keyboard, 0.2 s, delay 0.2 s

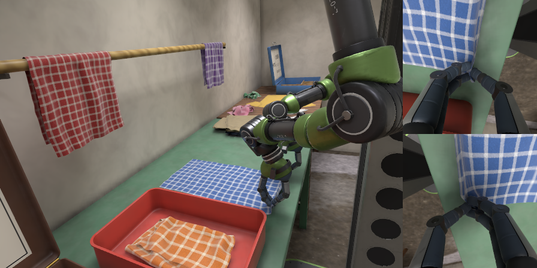R 286 481 865, -10 99 5, -87 -11 48, 0, tips 0 -6 143, 12 4 146, -12 -3 143. L 178 481 673, -10 99 5, 87 11 -48, 0, tips 0 9 146, 12 -6 147, -12 -4 146. Base. Camera 521, -3 33 94, 100 10 0

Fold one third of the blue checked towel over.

R> a9 r13 w4 i1 j2 L> a8 r12 w5 i1 j2
